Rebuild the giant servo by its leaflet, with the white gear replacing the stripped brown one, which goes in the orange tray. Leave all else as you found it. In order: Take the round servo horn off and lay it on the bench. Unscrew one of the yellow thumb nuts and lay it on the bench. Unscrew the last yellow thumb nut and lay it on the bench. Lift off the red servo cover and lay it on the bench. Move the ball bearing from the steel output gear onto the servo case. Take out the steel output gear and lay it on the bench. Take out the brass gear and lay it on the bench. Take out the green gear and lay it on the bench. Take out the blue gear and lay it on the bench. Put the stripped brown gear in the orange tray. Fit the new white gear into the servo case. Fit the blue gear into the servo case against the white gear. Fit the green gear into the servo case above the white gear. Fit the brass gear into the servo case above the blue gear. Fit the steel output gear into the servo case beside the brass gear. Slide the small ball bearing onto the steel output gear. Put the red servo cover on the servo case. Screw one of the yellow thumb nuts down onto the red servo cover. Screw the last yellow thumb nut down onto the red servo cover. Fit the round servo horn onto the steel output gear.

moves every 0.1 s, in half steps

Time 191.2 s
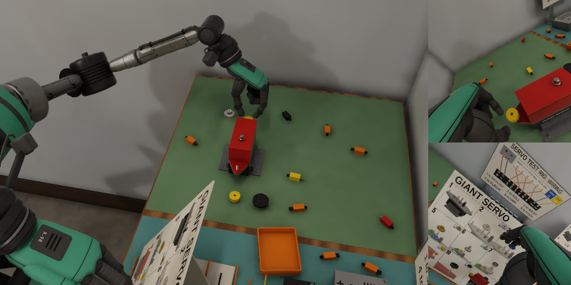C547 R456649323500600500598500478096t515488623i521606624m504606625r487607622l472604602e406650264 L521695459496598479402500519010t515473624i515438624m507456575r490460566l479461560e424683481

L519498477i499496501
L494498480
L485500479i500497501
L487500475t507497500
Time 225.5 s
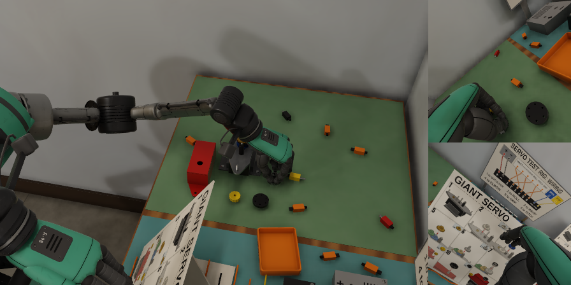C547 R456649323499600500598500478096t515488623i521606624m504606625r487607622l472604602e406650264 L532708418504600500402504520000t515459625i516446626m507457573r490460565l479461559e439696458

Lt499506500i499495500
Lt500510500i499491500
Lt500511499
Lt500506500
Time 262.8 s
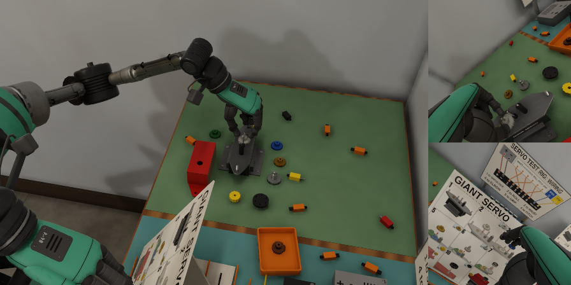C547 R456649323499600500598501478096t515488623i521606624m504606625r487607622l472604602e406650264 L516695442504600499402504520007t515469624i516437625m507457574r491459565l479461559e425688479

L532470543
L556484551
L573508533
L581532503501500498500
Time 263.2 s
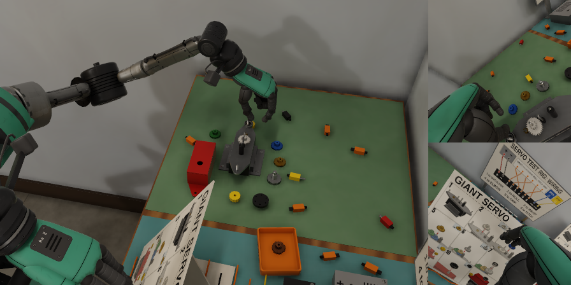C547 R456649323500600500598500478096t515488623i521606624m504606625r487607622l472604602e406650264 L527691451503600499402503520007t515469624i516437625m507457574r491460566l479461559e431685474

L571552480
L547560477
L524550484
L507530493
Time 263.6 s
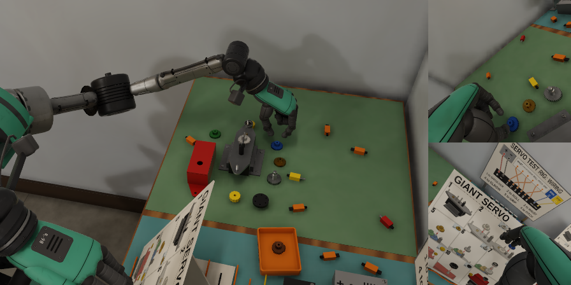C547 R456649322499600500598501478096t515488623i521606624m504606625r487607622l472604602e406650264 L537702447503600499402503520007t515469624i516437625m507457574r491460566l479461559e437688467

L501512498
hold
L500500500
hold
hold
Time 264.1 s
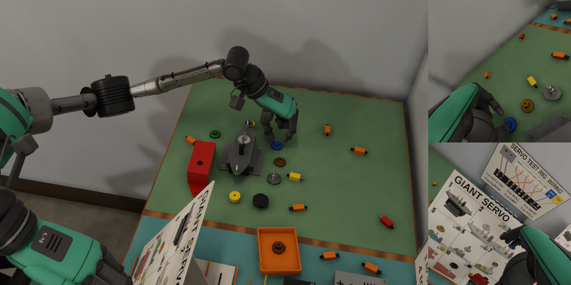C547 R456649323499600500598501478096t515488623i521606624m504606625r487607622l472604602e406650264 L538704447504600499402504520007t515469624i516437625m507457574r491460566l479461559e436689467

L499506502
L500514504
L500518504
L499516502
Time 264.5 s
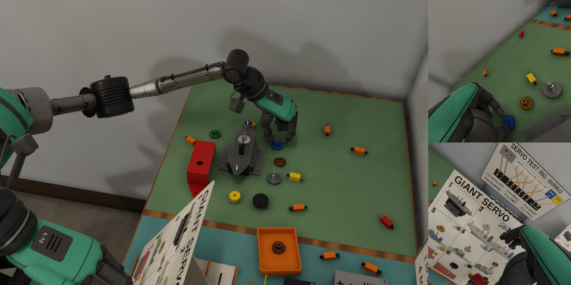C547 R456649323499600500598501478096t515488623i521606624m504606625r487607622l472604602e406650264 L538707448504600499402504520007t515469624i516437625m507457574r491460566l479461559e436689467

L498514499
L500514500
L500510500
hold
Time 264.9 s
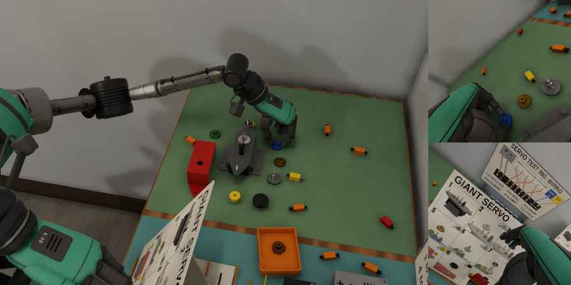C547 R456649323499600500598501478096t515488623i521606624m504606625r487607622l472604602e406650264 L538709448504600499402504520007t515469624i516437625m507457574r491460566l479461559e435691467

hold
Lt500498500i499501500
Lt500496500i500503500
hold
Lt500496500i500504500
Lt500497500i500503500
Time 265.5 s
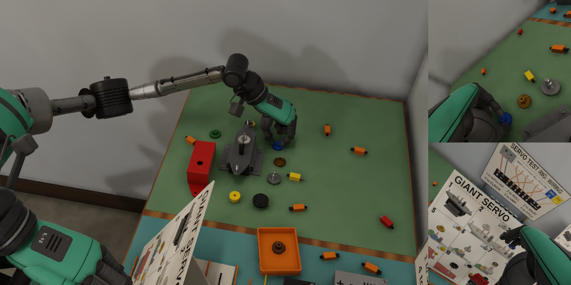C547 R456649323499600500598500478096t515488623i521606624m504606625r487607622l472604602e406650264 L538709448504600499402504520003t515466624i516440625m507457574r491460566l479461559e435691467

Lt500496500i500499500
Lt500496500
Lt500496500
Lt501499499i501505499
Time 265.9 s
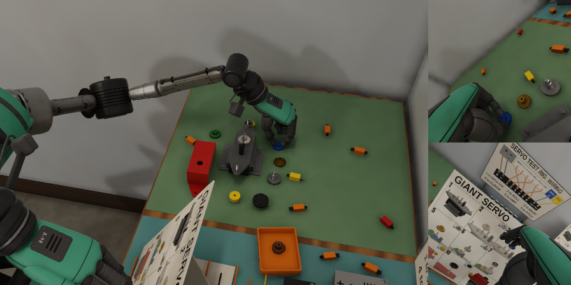C547 R456649323499600500598500478096t515488623i521606624m504606625r487607622l472604602e406650264 L538709448504600499402504520000t515462624i515438626m507457574r491460566l479461559e435691467

Lt501498499i501509498m500500497r499499498l500499498
Lr500500497l500500497
Lt501496499i501507498m500500497r500500497
Li501506498m500500497r500500497l500500498
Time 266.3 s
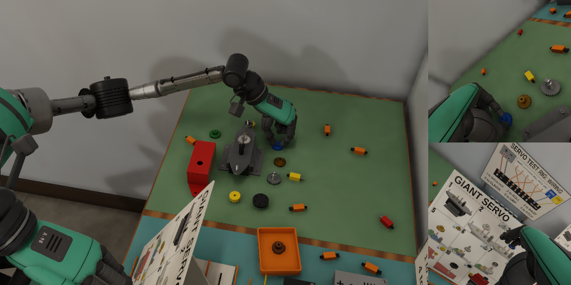C547 R456649323499600500598500478096t515488623i521606624m504606625r487607622l472604602e406650264 L538709448504600499402504520001t515464624i516440625m507456571r490460563l479461557e435691467

Lt500495498m500500497r500500497l501499498
hold
Lm500500497r500499498l500499498
L500494500
L498484499
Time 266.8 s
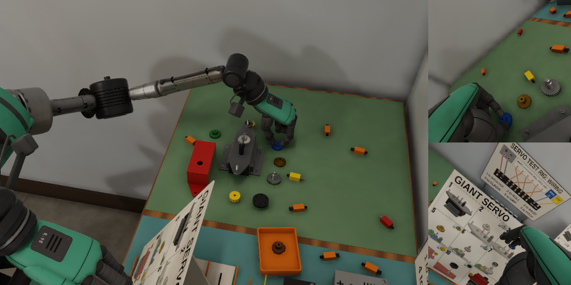C547 R456649323499600500598501478096t515488623i521606624m504606625r487607622l472604602e406650264 L538709448504600499402504520001t515464624i516441625m507456567r490459559l479460554e435691467

L485460493
L471436487
L451422477
L436420470
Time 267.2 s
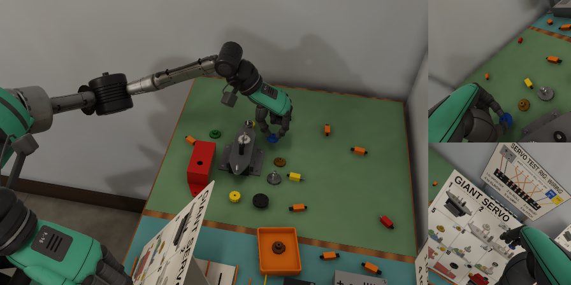C547 R456649323499600500598501478096t515488623i521606624m504606625r487607622l472604602e406650264 L532698445504600499402504520001t515464624i516441625m507456566r490459559l479460554e434688469

L427426467
L425440465e482484526
L438466471
L456492480
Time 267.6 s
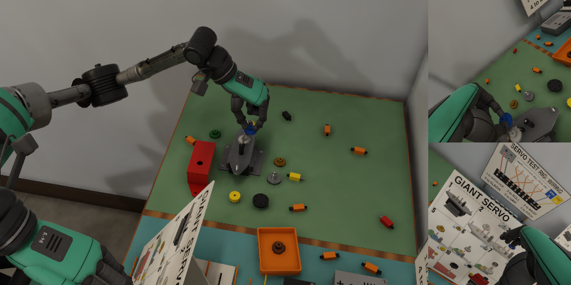C547 R456649323499600500598501478096t515488623i521606624m504606625r487607622l472604602e406650264 L519686439505600500402505520001t515464624i516441625m507456566r490459559l479460554e430686475

L477508488
L491510495
L498506499t501496499i501504499m500500501
Ll500500501
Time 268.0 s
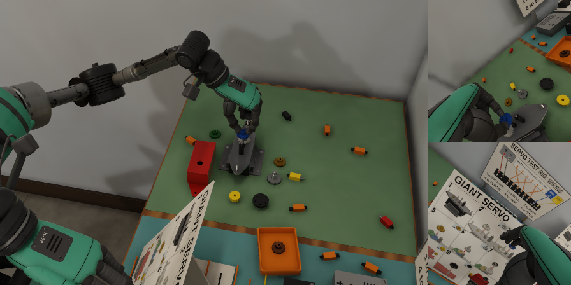C547 R456649323499600500598501478096t515488623i521606624m504606625r487607622l472604602e406650264 L515687437504600499402504520001t515464624i516441625m507456566r490459559l479460554e428687476

Lr500500501
Li500504499
hold
L499500502
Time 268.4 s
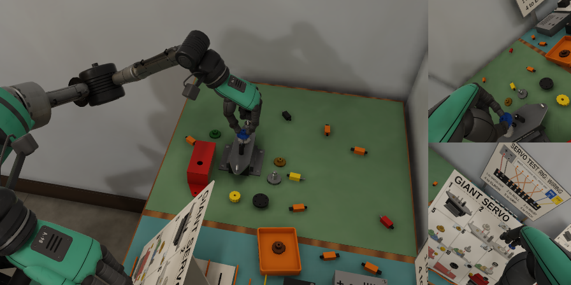C547 R456649323499600500598500478096t515488623i521606624m504606625r487607622l472604602e406650264 L515687437504600499402504520001t515464624i516440625m507456567r490459560l478460554e428687476

hold
L499502502
L499504502
L499508502
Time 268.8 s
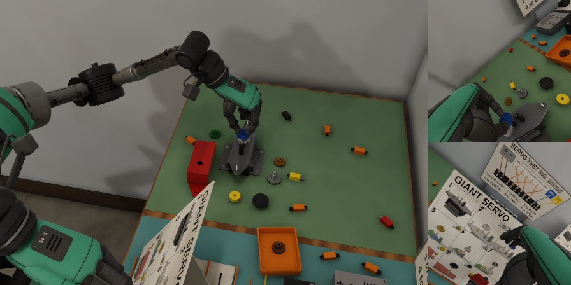C547 R456649323499600500598500478096t515488623i521606624m504606625r487607622l472604602e406650264 L515687437504600499402504520001t515464624i516440625m507456567r490459560l478460554e428687476

L500510500
L498512499
L498514499
L500512500
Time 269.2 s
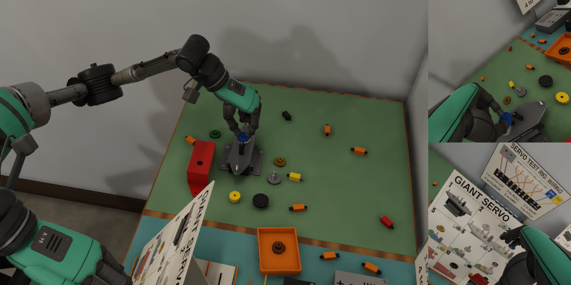C547 R456649323499600500598500478096t515488623i521606624m504606625r487607622l472604602e406650264 L515690437504600499402504520000t515463624i515439626m507456567r490459560l478460554e427688477

L500510500
L498512499
L498512499
L500512500
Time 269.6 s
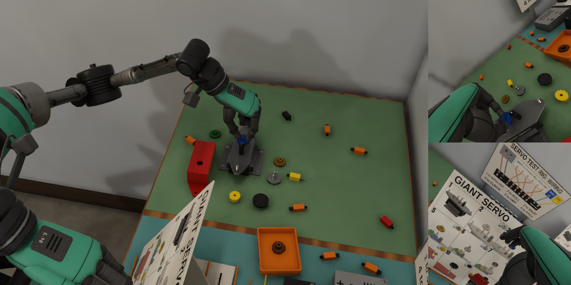C547 R456649323499600500598501478096t515488623i521606624m504606625r487607622l472604602e406650264 L515692437504600499402504520000t515463624i515440626m507456567r490459560l478460554e426688477

L500510500
L500510500
L497510501
L497510501
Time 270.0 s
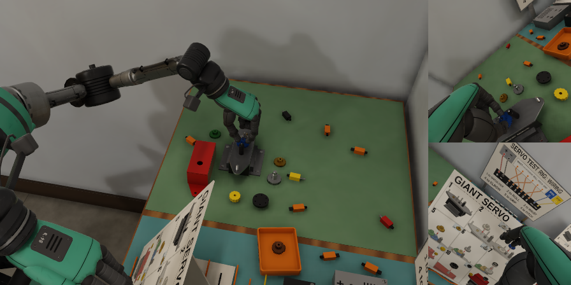C547 R456649323499600500598501478096t515488623i521606624m504606625r487607622l472604602e406650264 L515695437504600499402504520000t515463624i515440626m507456567r490459560l478460554e425689478

hold
hold
Li501506498m499500501
L500502500t500496499
Lt500497499
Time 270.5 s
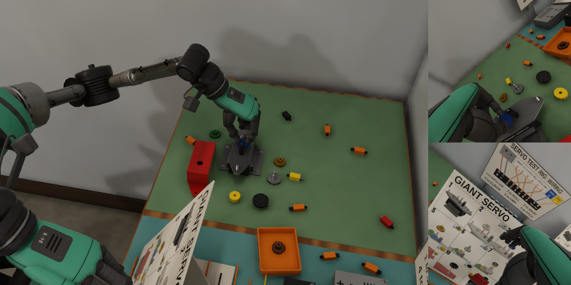C547 R456649323499600500598501478096t515488623i521606624m504606625r487607622l472604602e406650264 L515695437504600499402504520000t515463624i516439625m506456568r490459560l478460554e425689478

Lt500500499i500503499m500500502r500500502l500500502
Lt500504501i500499500m500499503r500501505l501502503
Lt500506501i500498500m500499504l501501503
Lt500506501m500500502l501501503
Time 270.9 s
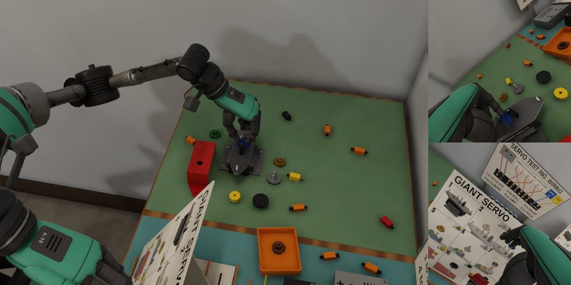C547 R456649323499600500598500478096t515488623i521606624m504606625r487607622l472604602e406650264 L515695437504600499402504520004t515466624i516438625m506456571r490460565l479461558e425689478

Lt500506501i500498500m500500502r500500502l500500502
L500496500t500505500i499498500m500500502
L500486500t500503500
L499470502t500500501
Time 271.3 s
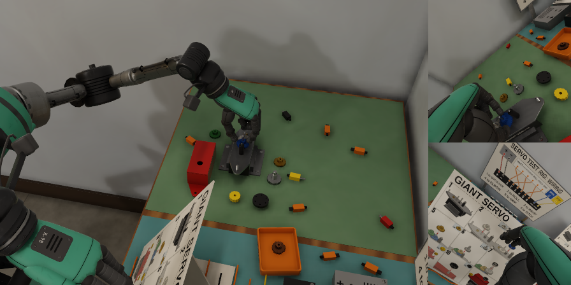C547 R456649323499600500598501478096t515488623i521606624m504606625r487607622l472604602e406650264 L515694437504600499402504520010t515471624i515437625m506456573r491460566l479461559e425689478

L494452506t500498500m500501501
L485450517i500501500
L475464534
L465490549
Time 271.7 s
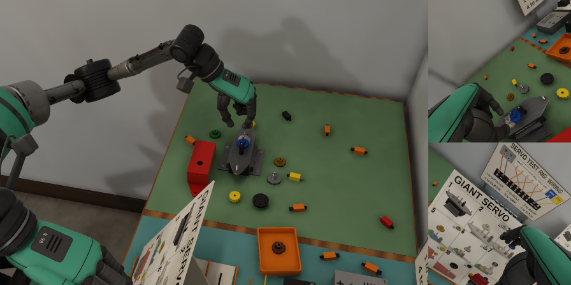C547 R456649322499600500598501478096t515488623i521606624m504606625r487607622l472604602e406650264 L511686442504600499402504520007t515469624i515437625m506457574r491460566l479461559e425686479

L457518558
L454538559e427508542
L454554556499500502500e432540522
L460564550e443560505
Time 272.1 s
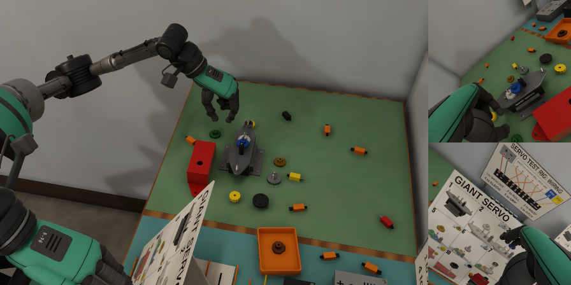C547 R456649323499600500598501478096t515488623i521606624m504606625r487607622l472604602e406650264 L502694453504600499402504520007t515469624i515437625m506457574r491460566l479461559e411688487

L471562539
L483552524
L491532511
L496516502
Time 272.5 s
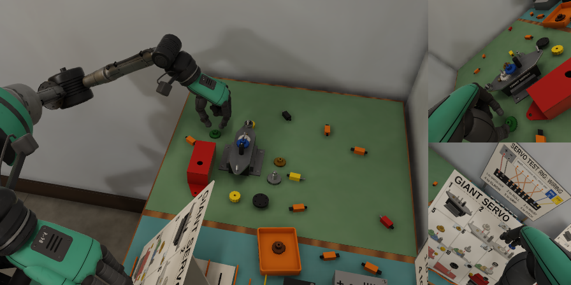C547 R456649323499600500598501478096t515488623i521606624m504606625r487607622l472604602e406650264 L499703457504600499402504520007t515469624i515437625m506457574r491460566l479461559e404697486

hold
L500502500
hold
hold
L500504500
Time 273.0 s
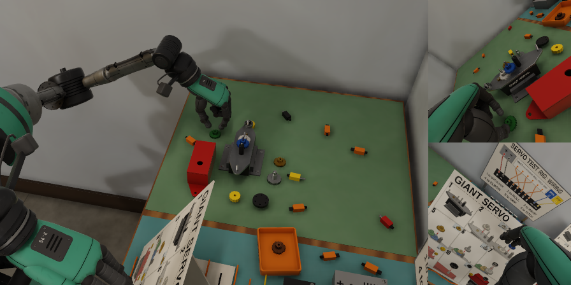C547 R456649323499600500598500478096t515488623i521606624m504606625r487607622l472604602e406650264 L499703458504600499402504520007t515469624i515437625m506457574r491460566l479461559e404698486

L502510501
L502516501
L500516500
L500516500
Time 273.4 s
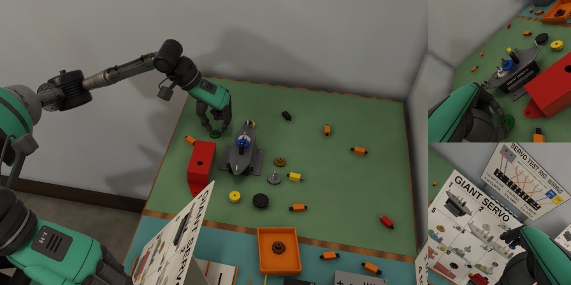C547 R456649323499600500598501478096t515488623i521606624m504606625r487607622l472604602e406650264 L499707458504600499402504520007t515469624i515437625m506457574r491460566l479461559e403699485

L500514500
hold
L498502499
L498500499
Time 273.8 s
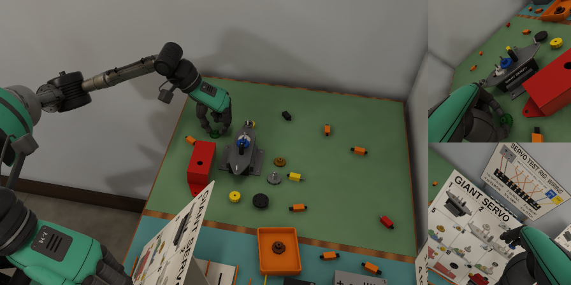C547 R456649323499600500598501478096t515488623i521606624m504606625r487607622l472604602e406650264 L499708458504600499402504520007t515469624i515437625m506457574r491460566l479461559e403700485

Lt500496500i501505500
hold
Lt500496500i501505500
Lt500496500i499500500
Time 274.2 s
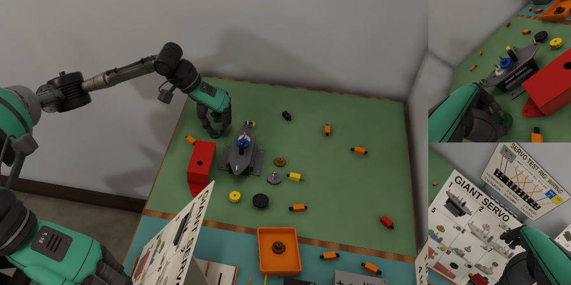C547 R456649323499600500598500478096t515488623i521606624m504606625r487607622l472604602e406650264 L499708458504600499402504520002t515466624i516441626m506457574r491460566l479461559e403700485

L500500500t500496500
Lt500497499i500505499m500500499r500500499
Lt500496498i501509497m500500497r500500497l500500498
hold
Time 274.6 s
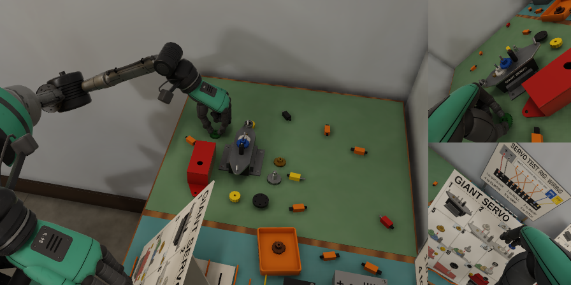C547 R456649323499600500598501478096t515488623i521606624m504606625r487607622l472604602e406650264 L499708458504600499402504520001t515465624i516442626m506457572r491460564l479461558e403700485

Li501507498m500500497r500500497l501500497
Li501506499m500500497r500500497
Lm500500497l500499498
Lr499499498
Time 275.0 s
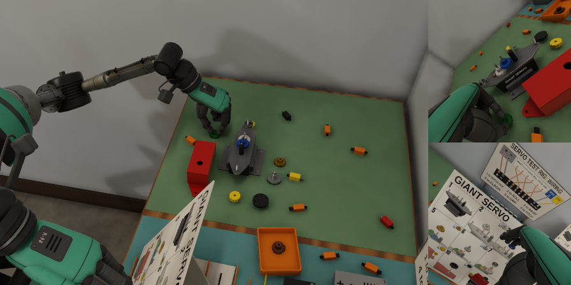C547 R456649323499600500598500478096t515488623i521606624m504606625r487607622l472604602e406650264 L499708458504600499402504520001t515466624i516443626m506456569r490460561l479460555e403700485

hold
L500498500
L500492500
L506474494
L517450484
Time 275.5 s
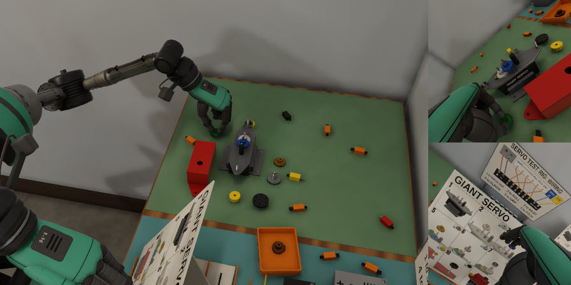C547 R456649323499600500598500478096t515488623i521606624m504606625r487607622l472604602e406650264 L500705457503600499402504520001t515465624i516443626m506456569r490459560l478460555e404699485

L528434473
L539432463e550430507
L545436457e558440493
L550440453e573470470
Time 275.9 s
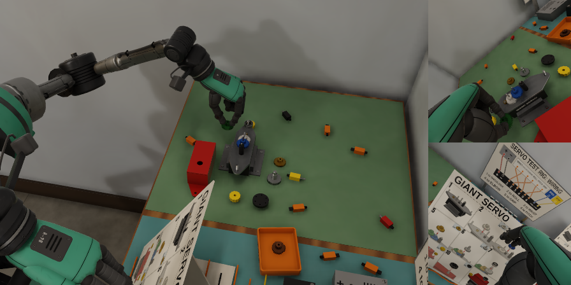C547 R456649323500600500598500478096t515488623i521606624m504606625r487607622l472604602e406650264 L507693450503600500402503520001t515465624i516443626m506456568r490459560l478460555e414686486

L553450448
L547474454t501494499
L532496468i501506498m500500499l500500499
L514508485r500499499
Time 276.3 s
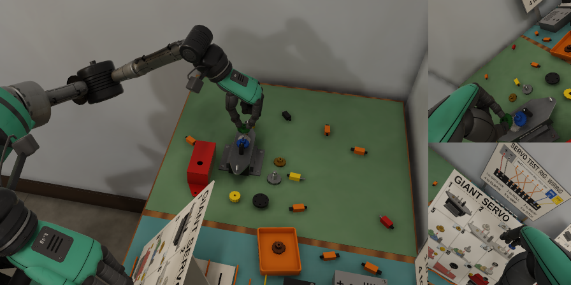C547 R456649322499600500598501478096t515488623i521606624m504606625r487607622l472604602e406650264 L516688442503600499402503520001t515465624i516443626m506456568r490459560l478460555e427686477

L504510498m500500498
L500506500r500499499
L498502499501500498500
hold
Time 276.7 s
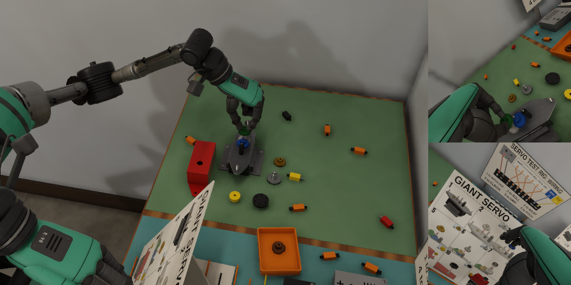C547 R456649323499600500598500478096t515488623i521606624m504606625r487607622l472604602e406650264 L517689441504600499402504520001t515465625i516444626m506456567r490458559l478460554e427686477

hold
hold
L501500503
L500500504
L499502502
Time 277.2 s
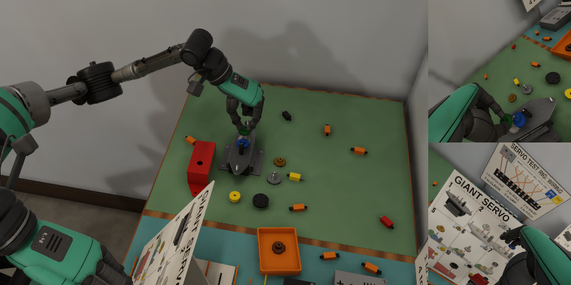C547 R456649323499600500598501478096t515488623i521606624m504606625r487607622l472604602e406650264 L517689442504600499402504520001t515465625i516444626m506456567r490458559l478460554e427686478

L497504501
L500508500
L500508500
L500512500
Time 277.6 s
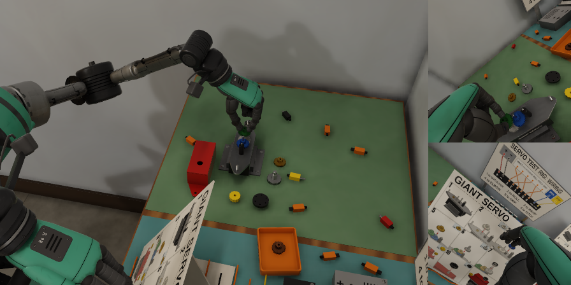C547 R456649323500600500598500478096t515488623i521606624m504606625r487607622l472604602e406650264 L517690442504600499402504520000t515465624i516443626m506456566r490458559l478460554e426687478

L500514500
L499512502
L497510501
L498510499
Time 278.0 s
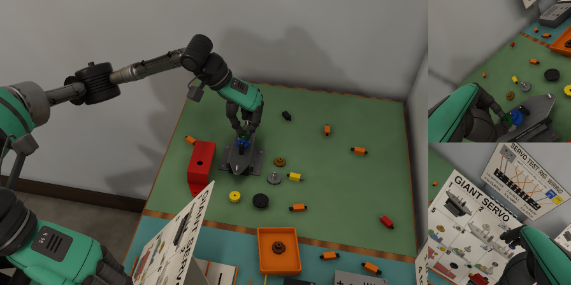C547 R456649323499600500598501478096t515488623i521606624m504606625r487607622l472604602e406650264 L517693442504600499402504520000t515465624i516443626m506456566r490458559l478460554e425688478

hold
L500504500
hold
hold
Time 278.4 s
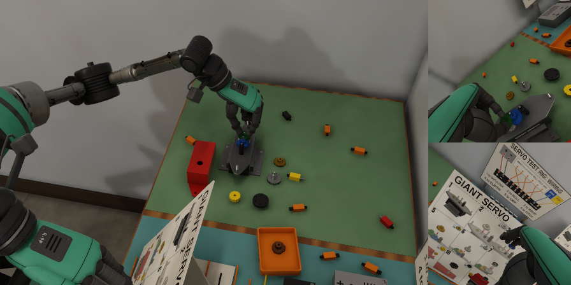C547 R456649323499600500598500478096t515488623i521606624m504606625r487607622l472604602e406650264 L517693442504600499402504520000t515465624i516443626m506456566r490458559l478460554e425688479

L500500500500500500500
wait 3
Li501505498
Lt500498499i500502499
Lt500501500i500499500
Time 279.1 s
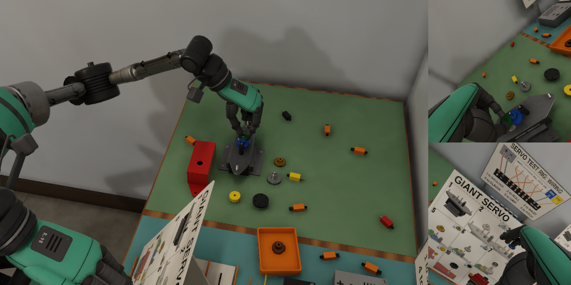C547 R456649323499600500598500478096t515488623i521606624m504606625r487607622l472604602e406650264 L517693442504600499402504520000t515465624i516443626m506456566r490458559l478460554e425688479

Li500499500
Lt500502500i500498500
Lt500503500i500497500
Lt500505500i499496500
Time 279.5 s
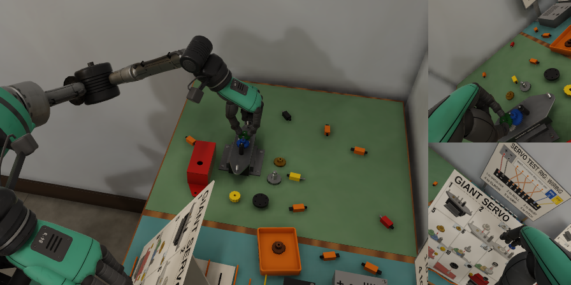C547 R456649323499600500598500478096t515488623i521606624m504606625r487607622l472604602e406650264 L517693442504600499402504520004t515467624i516441626m506456566r490458559l478460554e425688479

hold
Lt500502500
Lt500499500i500499500m500500502r500500502l500500502
L500498500m500499504r500502503l501501503
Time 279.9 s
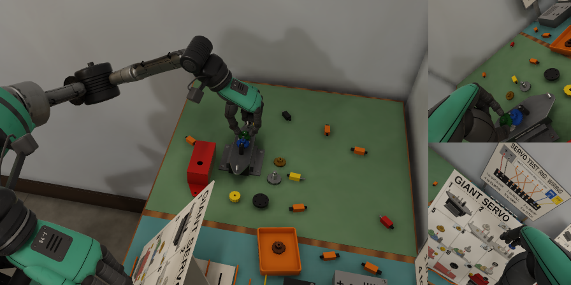C547 R456649323499600500598500478096t515488623i521606624m504606625r487607622l472604602e406650264 L517693442504600499402504520008t515471624i515438626m507456567r490458560l478460554e425688479

L500492500r500502504
L500482500m500499503r500502503l501501503
L508472495m500500502r500500502
L521468492m500500502r500500502
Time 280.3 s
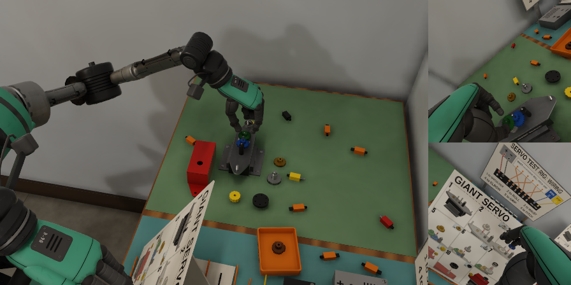C547 R456649323499600500598500478096t515488623i521606624m504606625r487607622l472604602e406650264 L517690441504600499402504520008t515469624i516437626m507456571r490460564l479461558e427687477

L545486483m500500502l500500501
L564512476
L573540472m500500501
L572554474m500501501
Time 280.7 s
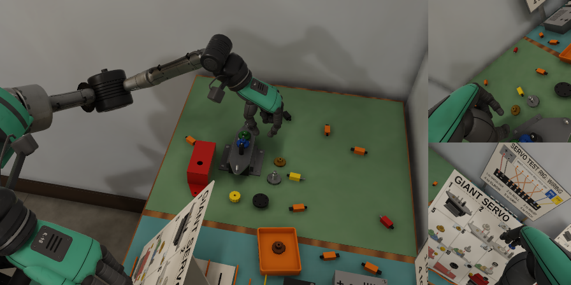C547 R456649323499600500598500478096t515488623i521606624m504606625r487607622l472604602e406650264 L529692437504600499402504520008t515469624i516437626m507456573r490460565l479461559e436687468

L558560479
L539558486501500498500
L518540494
L506522499
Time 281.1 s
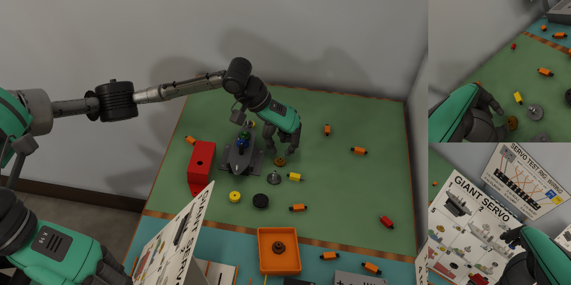C547 R456649323499600500598500478096t515488623i521606624m504606625r487607622l472604602e406650264 L538703434503600499402503520008t515469624i516437626m507456574r490460565l479461559e439689462

hold
hold
hold
L500506500
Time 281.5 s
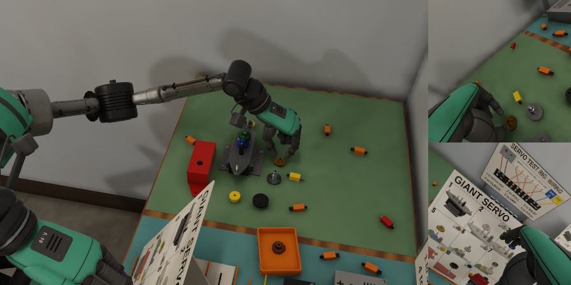C547 R456649323499600500598500478096t515488623i521606624m504606625r487607622l472604602e406650264 L538704434504600499402504520008t515469624i516437626m507456574r490460565l479461559e439690463

L501512498
L501516498
L500516500
L500516500
